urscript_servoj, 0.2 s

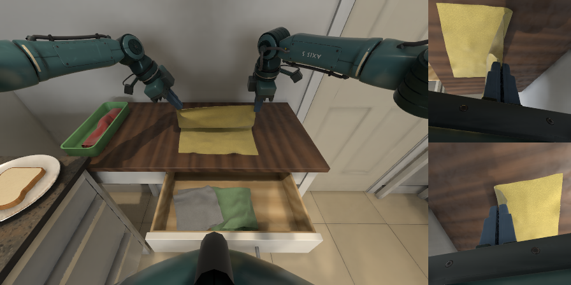R joints 104 20 -105 61 -81 78 -50, 632 -149 978, 21 -1 -98, -98 0 -21, 2. L joints 106 27 -113 62 131 -60 111, 634 123 987, 20 -47 -86, 97 0 22, 2. Torso joints 345. Base. Head 0 42. Camera 113 0 1280, 74 0 -67, 0 -100 0
servoj([1.8199, 0.3544, -1.8397, 1.0603, -1.4192, 1.3664, -0.8803]) # right
rq_move(251) # right
servoj([1.8586, 0.4768, -1.9788, 1.0788, 2.2822, -1.0453, 1.9327]) # left
rq_move(251) # left
set_torso([0.345])
set_base([0.000, 0.000, 0.0000])
set_head([0.0001, 0.7317])

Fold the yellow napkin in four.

servoj([1.8443, 0.4479, -1.8757, 1.2869, -1.5340, 1.2421, -0.7250]) # right
rq_move(248) # right
servoj([1.8871, 0.5401, -2.0157, 1.2406, 2.1909, -0.8964, 1.9925]) # left
rq_move(248) # left
